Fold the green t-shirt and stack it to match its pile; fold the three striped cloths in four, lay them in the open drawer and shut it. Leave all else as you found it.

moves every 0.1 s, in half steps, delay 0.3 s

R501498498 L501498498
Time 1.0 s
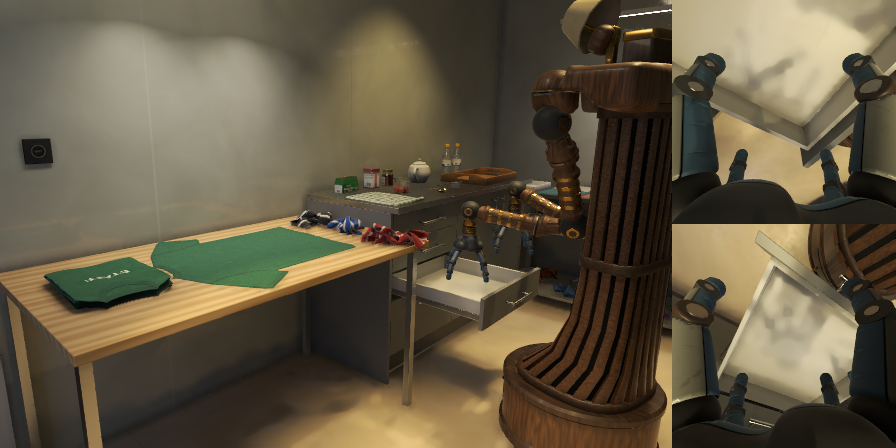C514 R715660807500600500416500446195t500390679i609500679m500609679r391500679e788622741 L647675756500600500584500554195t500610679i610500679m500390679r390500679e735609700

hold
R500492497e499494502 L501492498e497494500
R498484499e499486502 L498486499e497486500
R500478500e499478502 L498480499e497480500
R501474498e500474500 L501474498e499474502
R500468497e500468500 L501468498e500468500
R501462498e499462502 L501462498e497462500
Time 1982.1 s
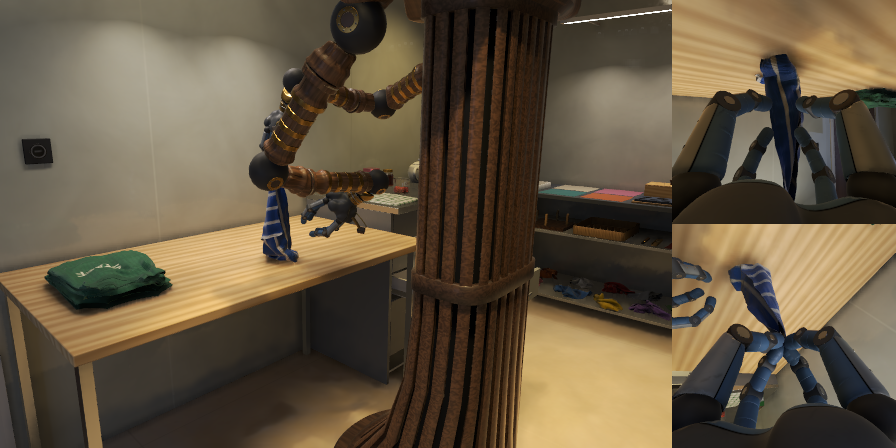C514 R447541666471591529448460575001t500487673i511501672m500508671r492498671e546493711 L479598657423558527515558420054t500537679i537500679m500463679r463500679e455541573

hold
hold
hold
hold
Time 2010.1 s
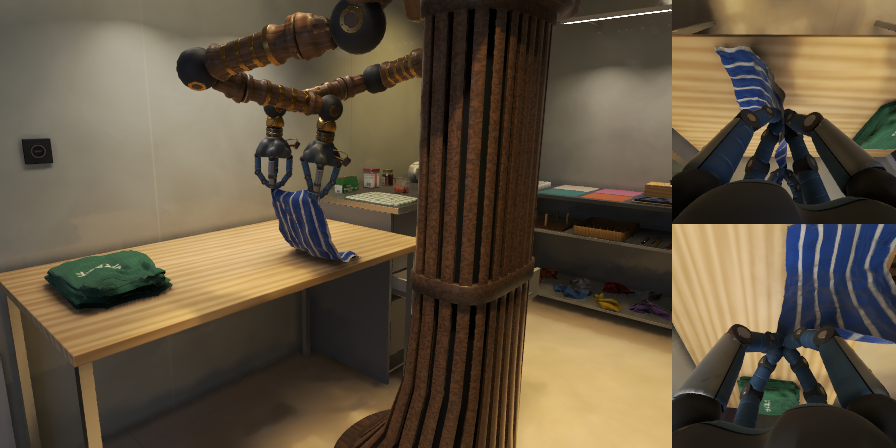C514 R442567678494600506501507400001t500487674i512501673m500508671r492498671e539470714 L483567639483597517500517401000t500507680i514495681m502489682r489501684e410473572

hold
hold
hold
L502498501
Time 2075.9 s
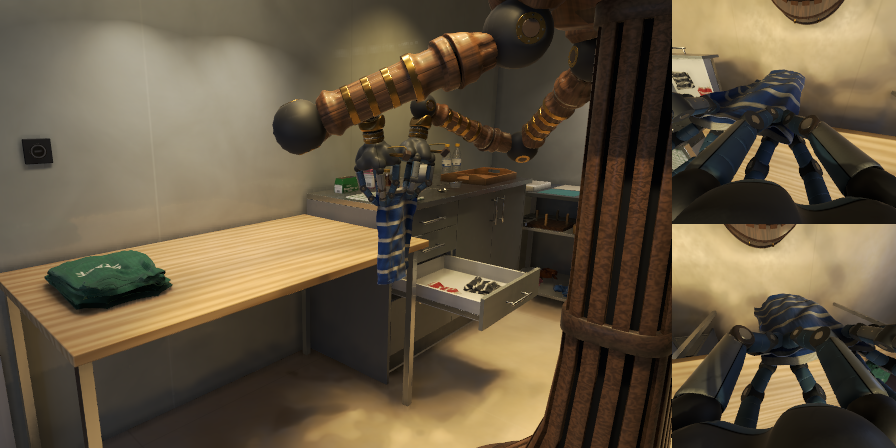C514 R557565620483597482401483500004t500487675i509497673m497511674r487502674e663530664 L535565597517597517503517401000t500505680i511499681m497486682r486492680e483509490

hold
hold
hold
hold
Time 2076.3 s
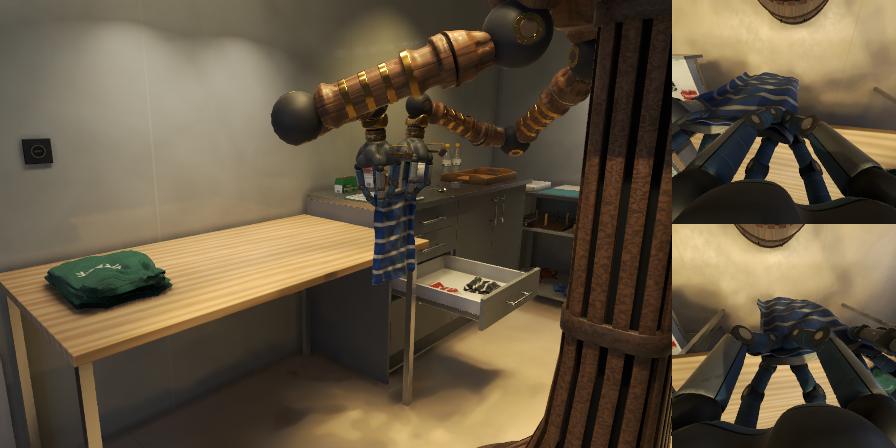C514 R556565620488598488401488500004t500487675i509497673m497511674r487502674e657524667 L533565596510599510502510400000t500505680i511498681m497486682r486492680e481505496

hold
B501496500
B503487500
B505477500
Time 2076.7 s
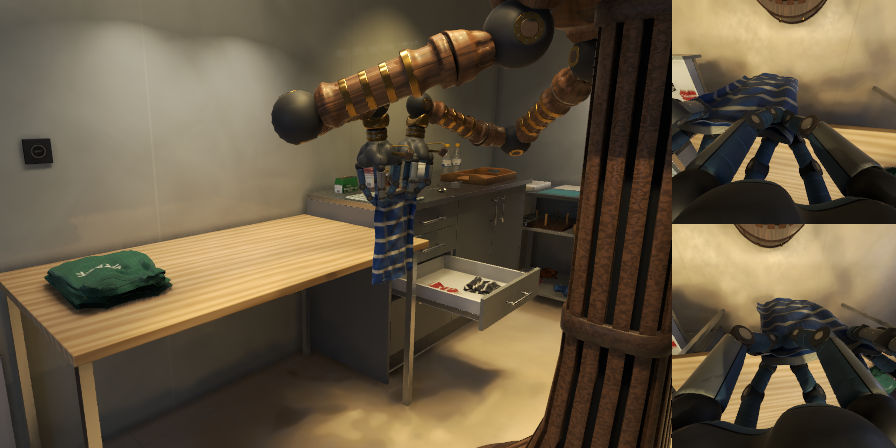C514 R556565619488598487401488500004t500487675i509497673m497511674r487502674e657524667 L534565596509599510502510400000t500505680i511498681m497486682r486492680e481505496

B507467500
B509459500
B511452500
B512446500
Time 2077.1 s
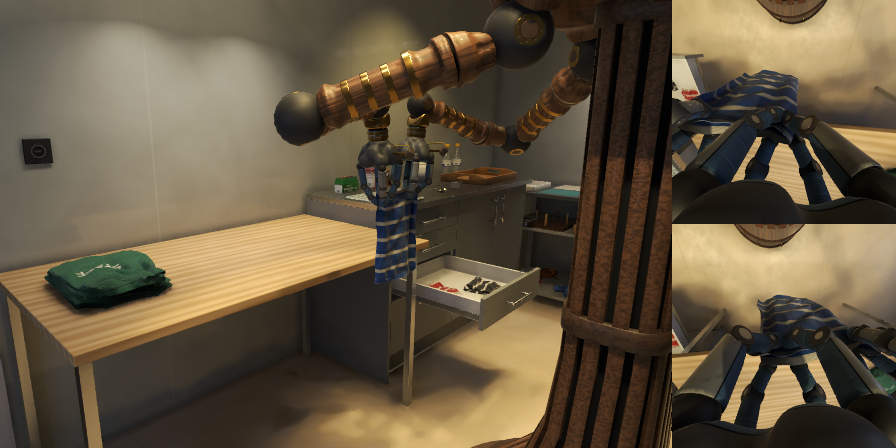C514 R558565623488599488401488499004t500487675i509497673m497511674r487502674e660524671 L536565600510599510502510401000t500505680i511498681m497486682r486492680e484505501

B513442500
B514440500
B514438499
B514438499
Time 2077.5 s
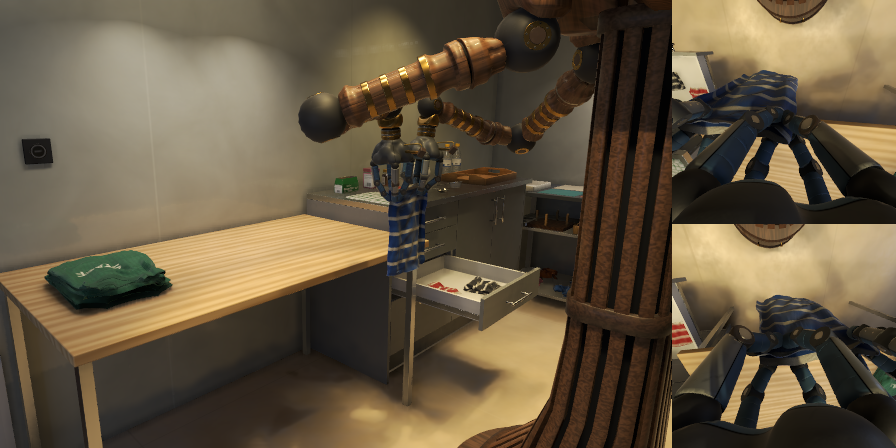C514 R570565642488598487401488500004t500487675i509497673m497511674r487502674e672524690 L548565619509599510502510400000t500505680i511498681m497486682r486492680e496505519

B514440500
B513444500
B511449500
B510455500
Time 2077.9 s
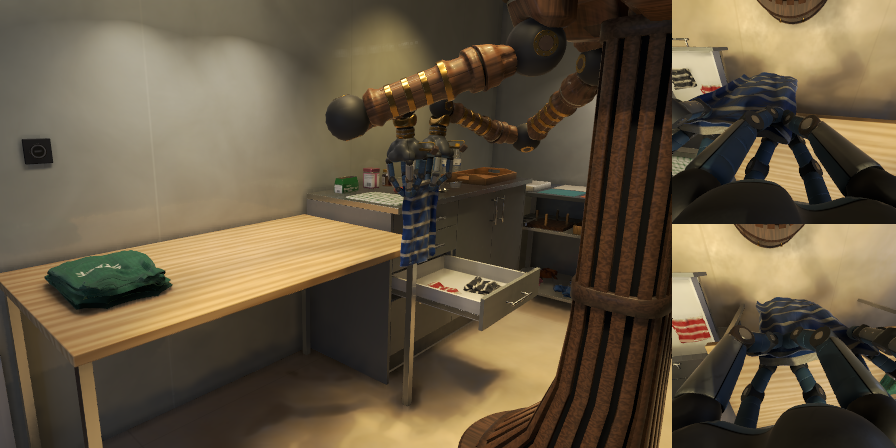C514 R585565667488598487401488500004t500487675i509497673m497511674r487502674e686524714 L562565643509599510502510400000t500505680i511498681m497486682r486492680e510505543

B508463500
B506472499
B504481499
B503490500
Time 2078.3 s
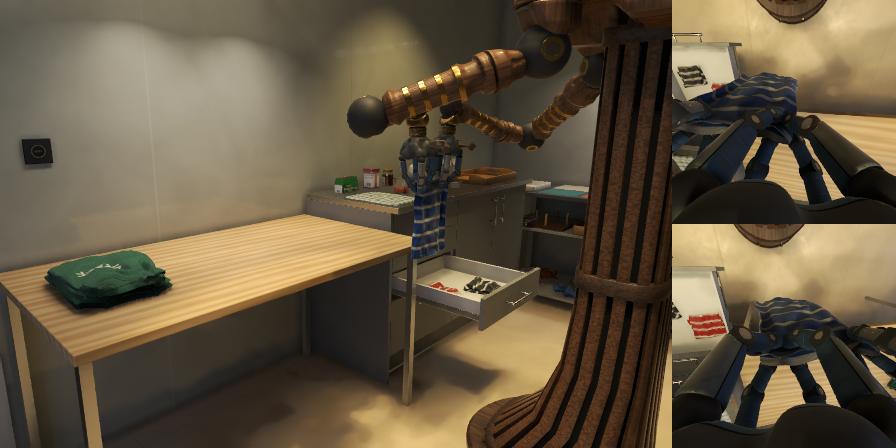C514 R597565686488598487401487500004t500487675i509497673m497511674r487502674e699524734 L574565662509599509502509400000t500505680i511498681m497486682r486492680e523505564

B501495501
B500492500
B500483500
B501474500
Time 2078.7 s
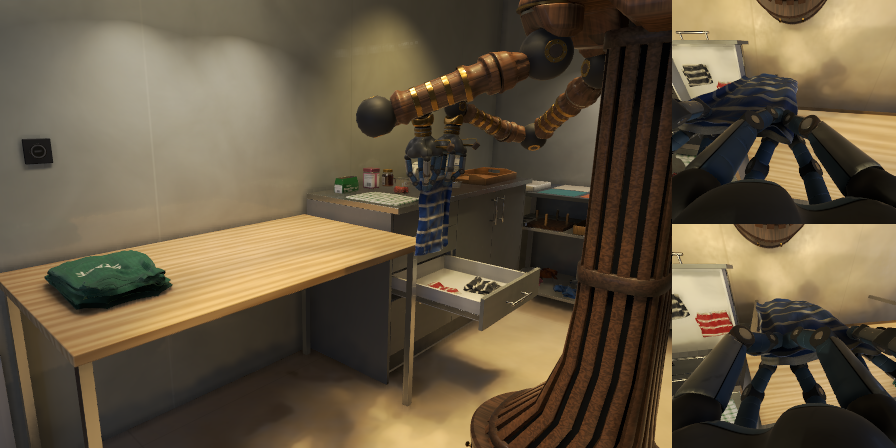C514 R603565696487598487401487500004t500487675i509497673m497511674r487502674e704524742 L580565672509599509502509400000t500505680i511498681m497486682r486492680e527505572

B502466500
B502459499
B502452500
B502447500
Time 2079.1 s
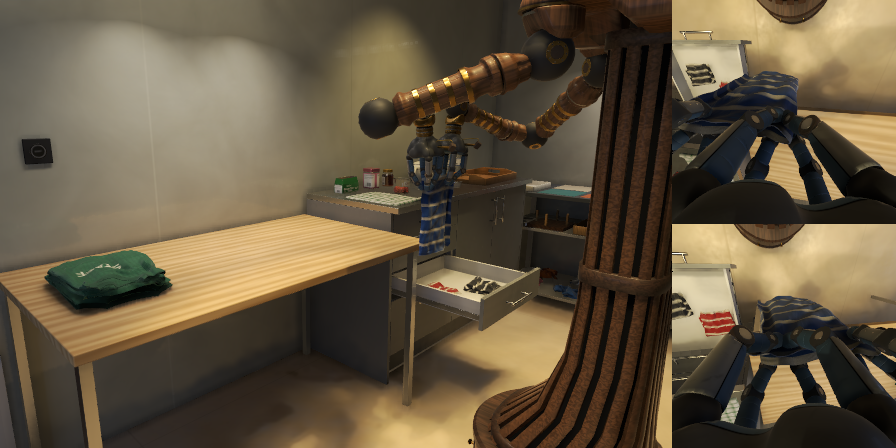C514 R606565699488599488401488499004t500487675i509497673m497511674r487502674e708524747 L584565676510599510502510401000t500505680i511498681m497486682r486492680e532505577

B502444500
B502441500
B502438500
B503436500
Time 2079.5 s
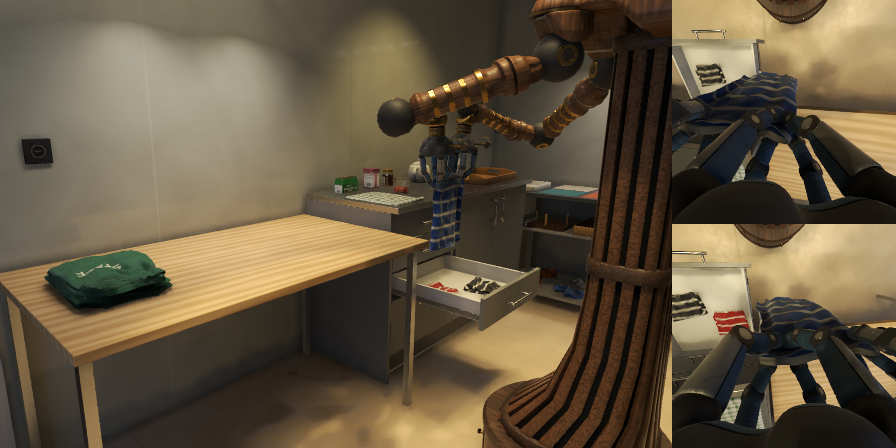C514 R621565716488598487401488500004t500487675i509497673m497511674r487502674e723524763 L598565693509599510502510400000t500505680i511498681m497486682r486492680e546505593

B503437499
B502438499
B502440499
B502444500
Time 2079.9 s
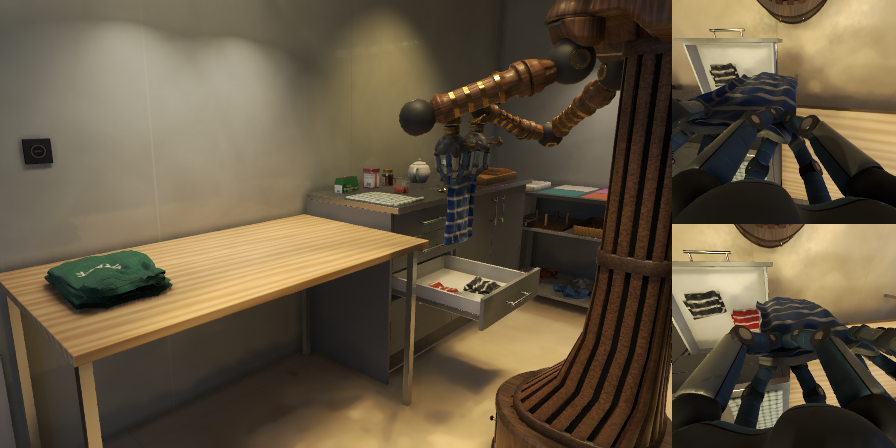C514 R640565736488598488401488500004t500487675i509497673m497511674r487502674e741524783 L617565713509599510502510400000t500505680i511498681m497486682r486492680e564505613

B502449500
B502454500
B502460500
B501467500
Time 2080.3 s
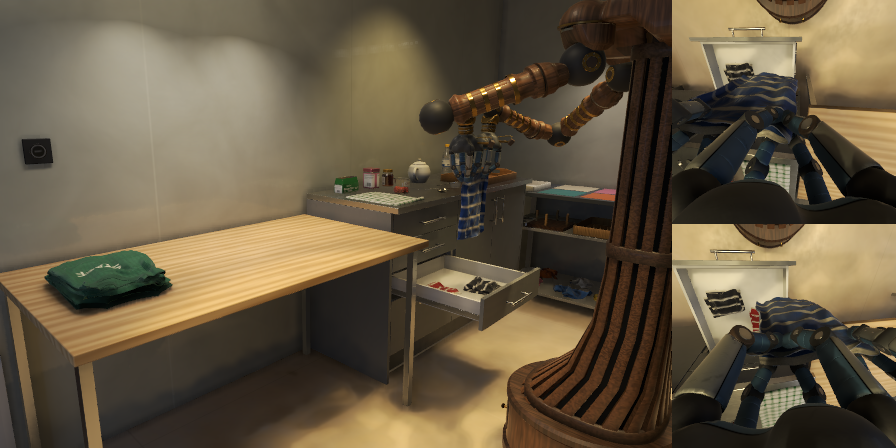C514 R658565757487598487401487500004t500487675i509497673m497511674r487502674e759524803 L635565733509599509502509400000t500505680i511498681m497486682r486492680e582505634

B501475500
R499498494 B501483500
B500492500
hold
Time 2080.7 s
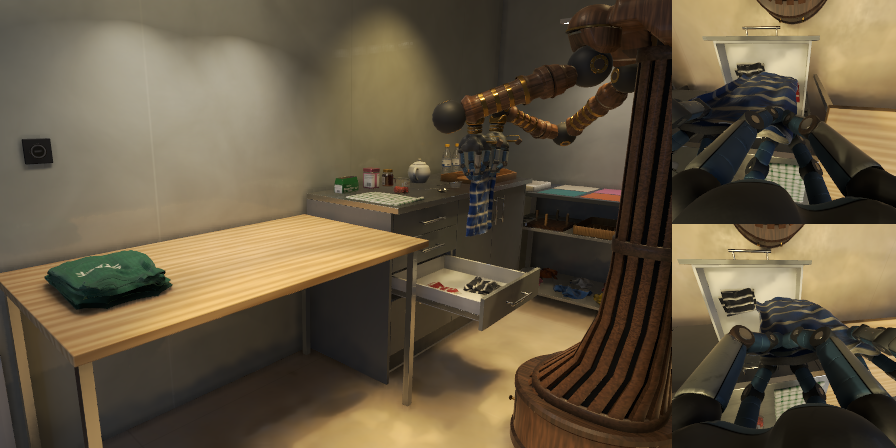C514 R670565771487598487401487500004t500487675i509497673m497511674r487502674e772524817 L648565747509599509502509400000t500505680i511498681m497486682r486492680e595505647

hold
hold
hold
hold
